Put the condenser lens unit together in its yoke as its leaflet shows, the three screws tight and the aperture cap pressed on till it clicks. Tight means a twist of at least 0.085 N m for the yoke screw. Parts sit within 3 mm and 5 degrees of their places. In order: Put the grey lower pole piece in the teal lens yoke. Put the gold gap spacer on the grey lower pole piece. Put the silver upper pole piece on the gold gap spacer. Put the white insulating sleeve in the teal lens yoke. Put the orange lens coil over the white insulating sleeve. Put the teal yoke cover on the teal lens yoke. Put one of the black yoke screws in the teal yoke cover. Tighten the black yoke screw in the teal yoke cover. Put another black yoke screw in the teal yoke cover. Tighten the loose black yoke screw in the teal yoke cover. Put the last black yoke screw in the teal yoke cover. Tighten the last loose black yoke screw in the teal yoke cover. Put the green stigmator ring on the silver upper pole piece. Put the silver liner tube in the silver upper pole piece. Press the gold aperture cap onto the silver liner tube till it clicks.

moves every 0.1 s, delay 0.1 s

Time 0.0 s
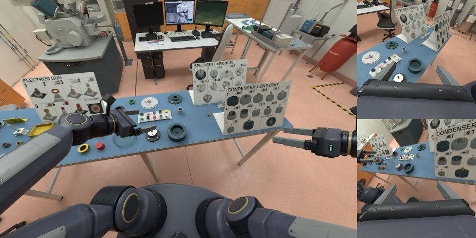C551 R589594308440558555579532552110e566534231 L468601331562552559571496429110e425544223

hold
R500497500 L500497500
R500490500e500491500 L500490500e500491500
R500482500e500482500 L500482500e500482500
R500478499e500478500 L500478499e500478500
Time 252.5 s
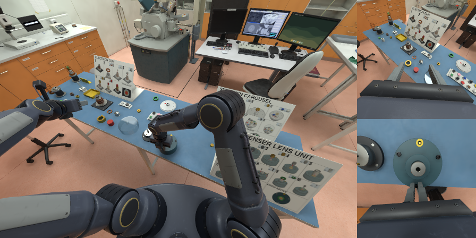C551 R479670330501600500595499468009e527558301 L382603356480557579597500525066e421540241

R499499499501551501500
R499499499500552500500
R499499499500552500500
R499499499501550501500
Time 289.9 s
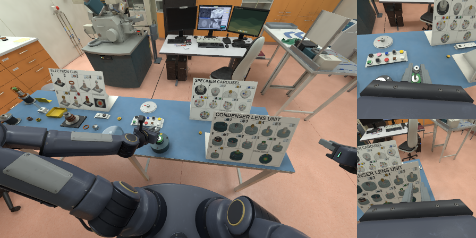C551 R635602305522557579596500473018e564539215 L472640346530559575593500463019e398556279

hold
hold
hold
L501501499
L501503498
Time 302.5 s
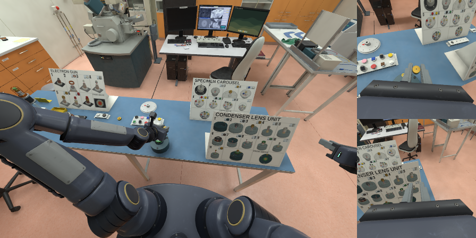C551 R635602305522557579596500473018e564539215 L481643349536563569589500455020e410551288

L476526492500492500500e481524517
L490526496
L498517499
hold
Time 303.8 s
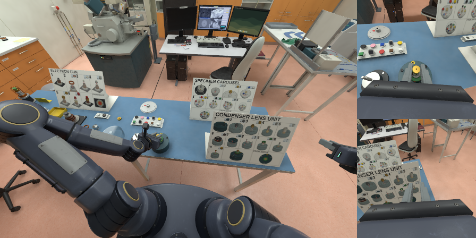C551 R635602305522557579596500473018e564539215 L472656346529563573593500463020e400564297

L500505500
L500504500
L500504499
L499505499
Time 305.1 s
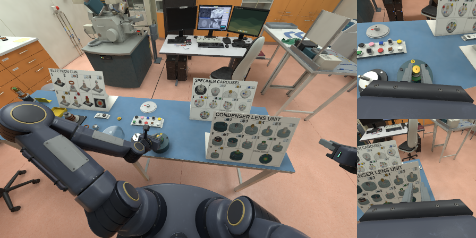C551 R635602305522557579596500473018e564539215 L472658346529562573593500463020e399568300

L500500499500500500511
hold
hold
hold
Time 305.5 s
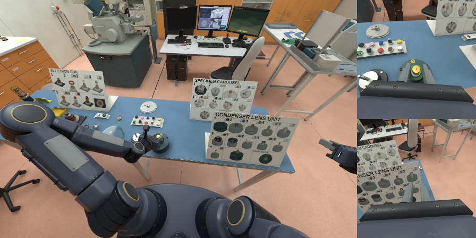C551 R635602305522557579596500473018e564539215 L472659346529562573593500463031e399568300

hold
L499493500
L499482500
L500472499500500500514
L500467499
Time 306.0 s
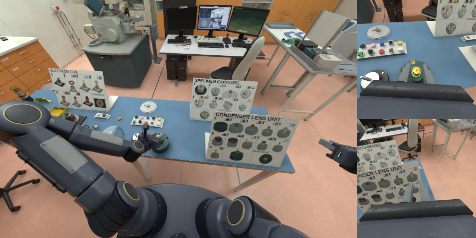C551 R635602305523557579596500473018e565539215 L472655347529562573593500463031e400563296

L500467499
L500468500
L500477499
L500489499
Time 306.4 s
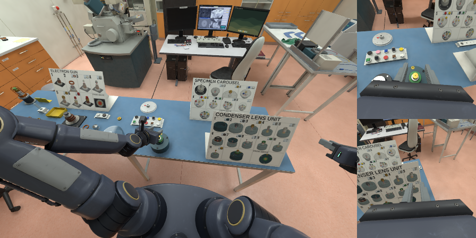C551 R635602305523557579596500473018e564539215 L472641347529562573593500463045e410546277

L500498500
hold
hold
hold
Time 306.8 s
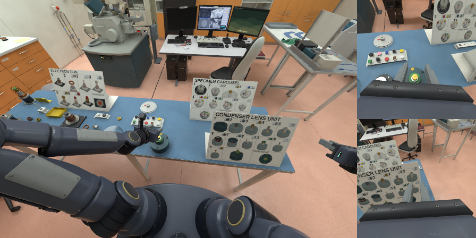C551 R635602305522557579596500473018e564539215 L472639346529562573593500463045e413543273

hold
hold
hold
hold
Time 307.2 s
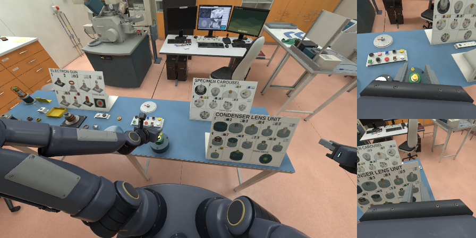C551 R635602305522557579596500473018e564539215 L472639346529562573593500463045e413544273

hold
hold
hold
hold
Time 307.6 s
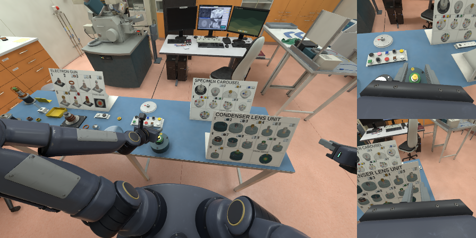C551 R635602305522557579596500473018e564539215 L472639346529562573593500463045e413544273

done
